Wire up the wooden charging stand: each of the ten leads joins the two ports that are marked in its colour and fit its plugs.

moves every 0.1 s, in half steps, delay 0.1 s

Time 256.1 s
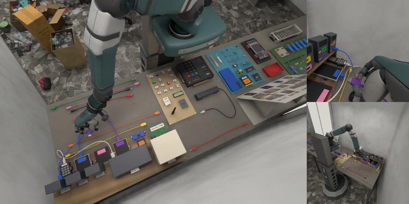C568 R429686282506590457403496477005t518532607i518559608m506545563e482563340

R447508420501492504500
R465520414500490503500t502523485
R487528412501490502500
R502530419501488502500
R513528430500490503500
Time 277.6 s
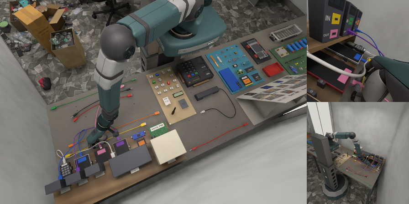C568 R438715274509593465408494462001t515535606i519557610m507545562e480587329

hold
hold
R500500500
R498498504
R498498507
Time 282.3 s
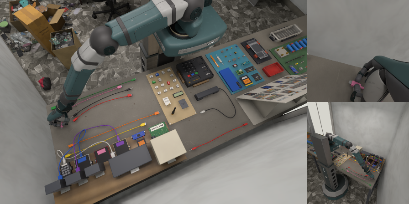C568 R380722303502595467400500495002t515534607i519556610m507545562e462610353

Rt500490500i498513499m500499505
Rt501494499i498510498m500500507
Rt502497499i499505498m499498510
Rt502502499i500500499
Rt501503500m500499505
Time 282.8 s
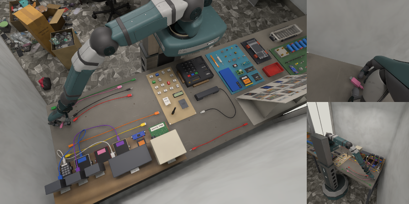C568 R380722303502595467400500494015t516525606i517567608m506544570e462611353

Rt501502500m500500503
hold
hold
hold
R500502500493508500500t500501500i500498500
R498502501486514501500t501505498i501494498m500500498
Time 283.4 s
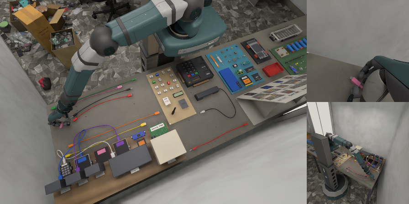C568 R380722303501594465400500497012t517528606i518566608m506543574e463611352

R500504503484516499500t500502499i500497499m500501500
R501504502484516499500t501507497i501493497m500500498
R500504500486512501500t500498501i500502501m500500501
R500502500491508502500m500500501
R501502502496504501500i499504502
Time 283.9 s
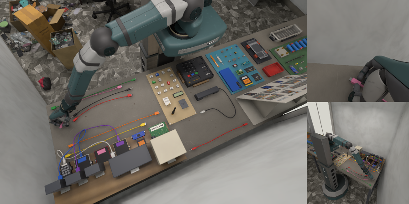C568 R380723302496589454400500509007t518531605i518563607m506543573e462611353

hold
Rt499498501
hold
Rt499503501i500496501
R500502500t500504501
Ri501495500
R500502500t500503500i501495500
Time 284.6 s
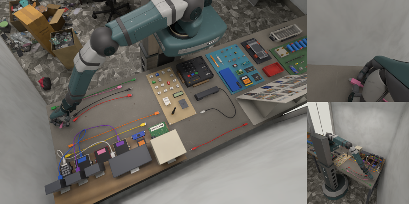C568 R379723303495588453400500510005t518532607i518561608m506544574e462611353

Rt500503500i501495500
Ri500495500
Rt500499499i500499499
Rt499501498i500498498m500500498
Rt500502498i501498498m500500497
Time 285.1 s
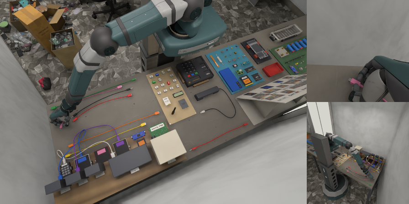C568 R379723303495588453400500510003t518533606i519557608m506544574e462611353

Ri501497499
Rt500501500i500498500m500500497
R500500497507494500500m500500497
R500500497514488499500m500500497
R500504500516486498500
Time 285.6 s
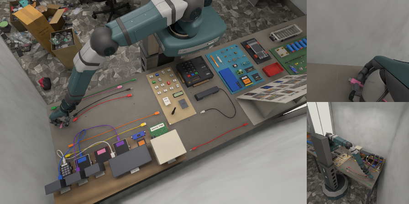C568 R380723303498591458400500505002t518534606i518557608m506544569e462611353

R500508500514486499500
R500508500510490500500
hold
Ri500498499
Rt499501499m500500499
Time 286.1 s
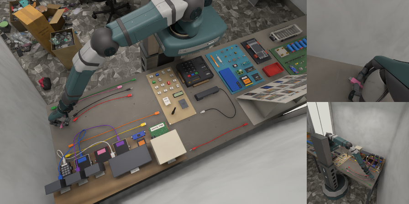C568 R379723303500593464400500498002t519534606i519557607m506544568e463612353

Rt499504498i501496498
Rt500511494i502489494
R502502499t501518489i504483489m500500499
R507478500t502521487i505480486m500501498
R514450499t502522487i505479486m500500497
R532428499498498501500t501520488i504481487m500500497
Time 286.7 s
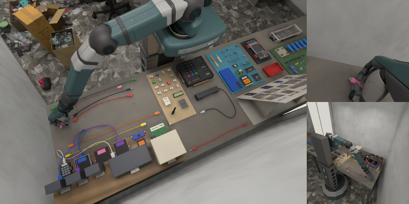C568 R381718303501593464400500498001t519534606i518557608m506544565e462605352

R553426500500496503500t501518489i504483488m500501498
R567428500501494502500t501516491i504484490m500501498
R576432498501492502500t501518489i504483488
R584440495501490502500t501520487i504481486
R590452490501490502500t502522485i505479484
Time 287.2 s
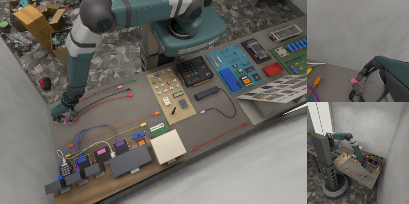C568 R399699303500593464400497491002t518534607i518556608m506545563e467577350

R594476482500488500500
R598498474500486500500
R596518468501484502500
R592530463500482503500t502521486i505480485
R582542456500482503500t501519488i504482487
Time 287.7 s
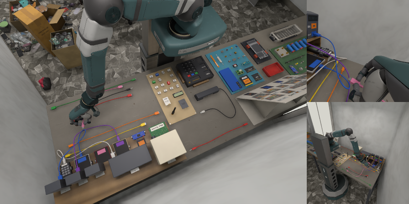C568 R424700297503593465403495478002t518534607i519557608m506545562e474571343

R568550447498484501500t501515491i503485490m500501499
R548556437500484500500t500510494i502489493
R532556433500486500500
R523542438498488501500t500511494i502488493
R517526450498490501500t501514492i503486491m500499501
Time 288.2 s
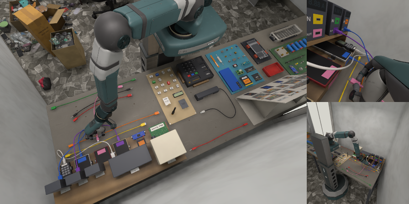C568 R436713281507593465407494465002t518534606i520556609m506546562e478584332

R510512470t501513493
Rt502512494i497489493
hold
hold
hold
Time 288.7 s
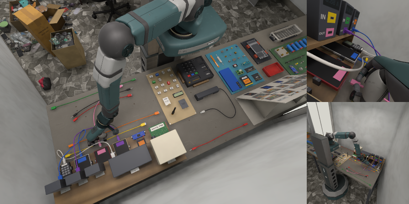C568 R437715277508593465407493463002t517534607i518556609m506545562e479586331

R500500500
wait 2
R502500499496504498500
R500500497494508495500
R502500496490512493500
R502500496488512494500
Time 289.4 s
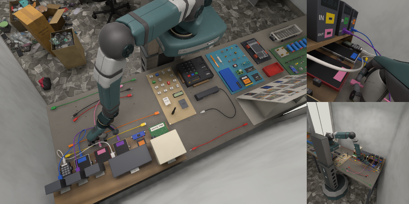C568 R438715277508592461406495467002t517534607i519556609m506545562e480587330

R502500496491510494500
R502500496494508495500
R500500497495504496500
R500500500497502500500
hold
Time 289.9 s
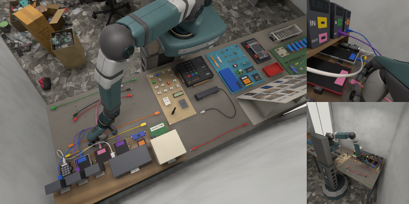C568 R438715275509588454403497474002t517534607i519556609m506545562e480587330

hold
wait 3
R500498500
R502498499
R503498498
hold
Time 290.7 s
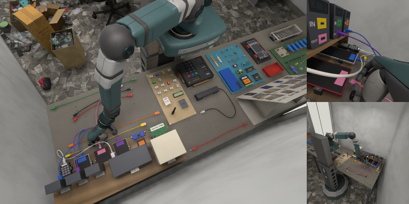C568 R438715275509588454403496474002t517534607i519556609m506545562e480587330

R502500496
hold
R501500494500500500500t502513493i503487492
R501500494t502515491i503485490
R502500496t503517490i504483488
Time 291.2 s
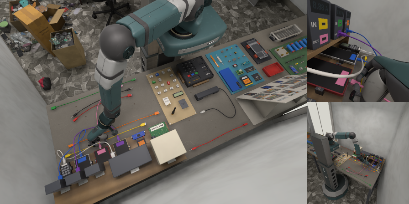C568 R438715275509588454403497474002t517534607i518556609m506545562e480587330

R502500496500500500500t503519488i504481486
Rt503521487i505479485
R500500497t503523485i505478483
Rt504523485
R500502497
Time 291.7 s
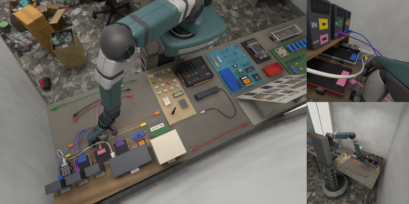C568 R439715275510588454403497474001t517534606i518557609m506545562e480587330

hold
R501502494
hold
R501502494
R501502494
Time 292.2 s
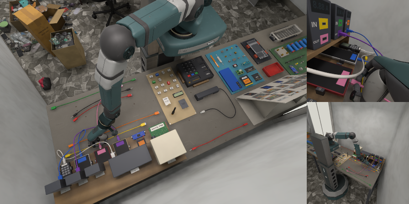C568 R439715274510588454403497474001t517534606i519557609m506545562e480588330

hold
hold
R501500494
hold
R501498492500500500500
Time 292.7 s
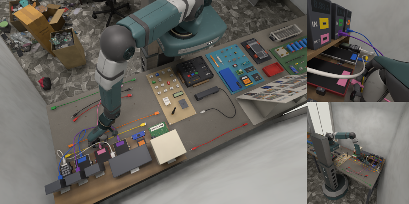C568 R439715274510588454403497474001t516535606i519557609m506545562e480588329

hold
R501498492
hold
R500500493
hold
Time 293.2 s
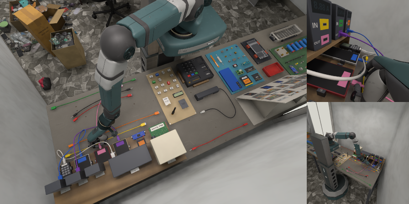C568 R439715274510588453403497474001t515535606i519557609m506545562e480588329

hold
R502500493
R501500492
R502500493t506523485i506477482
R501500494500500500500
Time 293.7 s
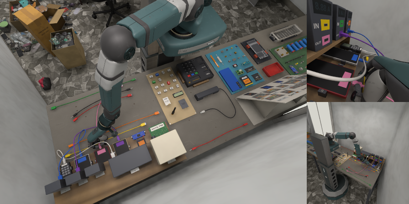C568 R439715273510588453404497474001t515535606i519557609m506545562e481588329

hold
hold
hold
hold
R500502497
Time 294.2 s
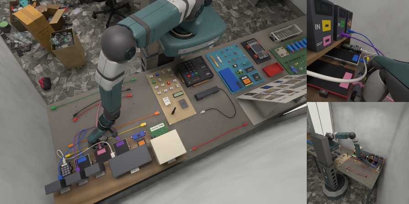C568 R439714272510588453404497474001t515535606i518557610m506545562e481588329

hold
hold
R502502496
R504502495
hold
R502502493
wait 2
R502504499t505522486i505478483m500500501
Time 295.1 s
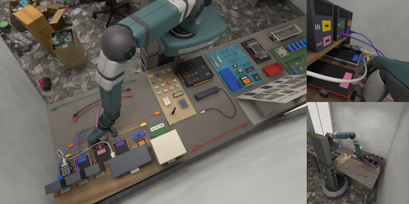C568 R439714272511588453404498474001t515535606i518557610m506545562e481588329

R500504503t504513493i503487490m500499505
Rt503502499i501500496m500501507
R501502502t502496501i499506498m500499510
R501496502
R500490503t502495502i499505500
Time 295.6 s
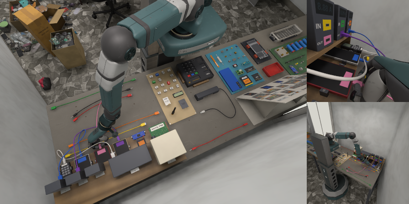C568 R439714273510588453404497474005t517533606i518561607m506544572e481587329

R495492514501500502500t501498500
R491498522i500501500m500500501
R490504523501502502500t500501499i500499500
R492510519
R494508512503500500500
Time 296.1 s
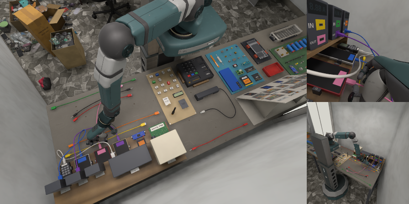C568 R437715277509589454403496475007t518531606i518563608m506543574e479587331

hold
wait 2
R500502500t500504500i501495500
R500504500
hold
Rt499502500i500495500
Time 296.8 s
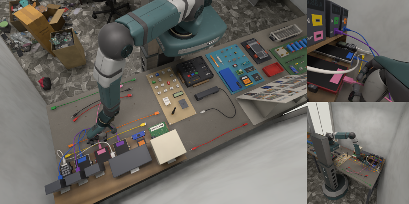C568 R437715278509589455403497475002t518534606i519559608m506543574e479587331

Ri500495500
Rt499497500
Rt500496500i500495500
Rt501504497i501495497m500500499
R502500496t502514493i503489492m500500497
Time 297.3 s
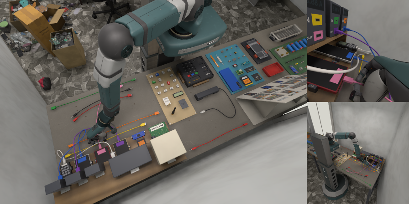C568 R437715278509589455403496475000t517533606i519553608m507543574e479587331

R502500493t503522488i504483487
R504498492t503521488i504482486m500500497
R504500489498500501500m500500497
R502500486t504520487i505480485m500500497
R504500485500498500500t504520487m500500497
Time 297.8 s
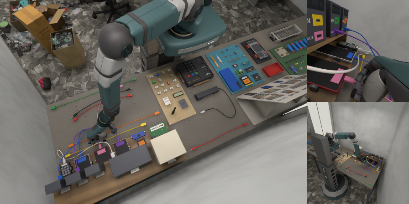C568 R437715278509588454403497475000t517539605i519553608m507544570e479588331

R504502485m500500497
hold
Ri505479484m500500497
hold
Rm500500497
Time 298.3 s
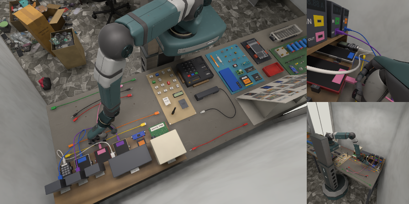C568 R438715277510588454403497475000t515540604i519554608m507544565e479588330

R500500487
R499500486
Rm500501499
R499502486
R499502486500498503500
hold
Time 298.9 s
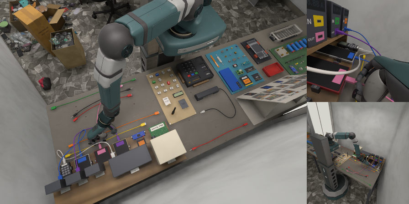C568 R438715277510588454403498475000t515540604i519554608m507545563e479588330

hold
R495500486
hold
hold
R497500492t506517489i505481486m500500501
R498498501501500502500t504508496i502491493m500499505
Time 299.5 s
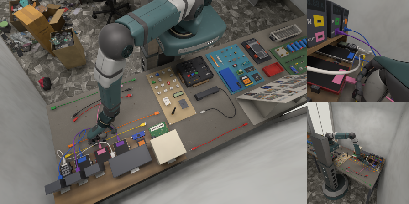C568 R438715277509588454403497475000t515540604i519554608m507545563e479588330

Rt503496502i500504499m499501507
R500498500t503492502i499509500m499499510
R499498498t503490502i499509500
R495496504t502491502i498508501m500499504
R493476518502500503500t501496501i499503500m500500502
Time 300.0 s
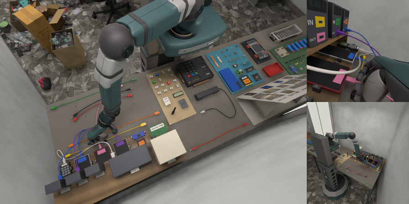C568 R438715277509589454403497474005t518532606i519562607m506543573e479587331

R494454535504498505500t499500500i499500500
R502452556510492510500t499501500
R511462572519486516500
R516474575522482519500i500499500
R519480576522480519500
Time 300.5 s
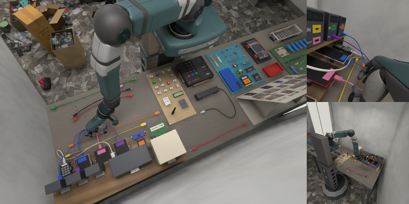C568 R438705291503593464406490467008t517531607i518564608m506543574e478573337

R520484577523480518500
R520486577526480518500
R519484578526480518500
R519484578525480516500
R520484580525482516500
